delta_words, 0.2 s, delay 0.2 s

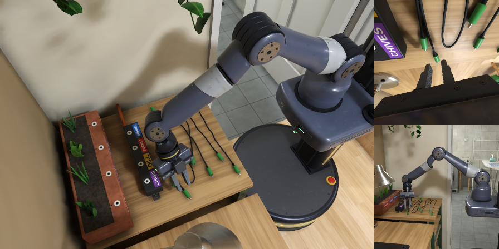R -16 854 353, 29 88 -38, 79 0 61, 24. Base. Camera 906, 0 83 56, 100 0 0

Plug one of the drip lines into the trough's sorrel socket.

R right 8 down 15 near 8 cw 1 B500500500
